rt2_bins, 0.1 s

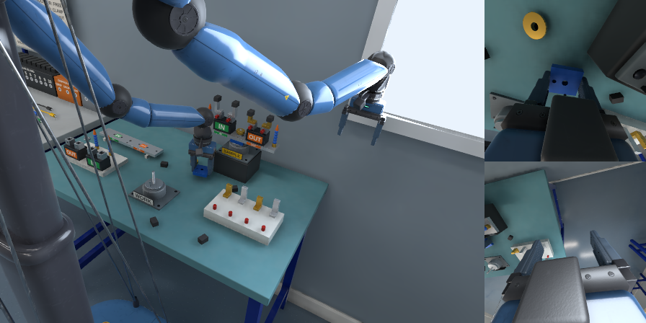R 626 -511 318, 0 0 -100, 0 -100 0, 94. L 526 -5 36, 1 -1 -100, 26 -97 1, 56. Base. Camera -370 -573 779, 77 34 -55, 46 -88 10

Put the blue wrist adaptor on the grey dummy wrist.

0 128 128 128 128 128 128 0 120 132 137 128 128 146 131 128 128 128
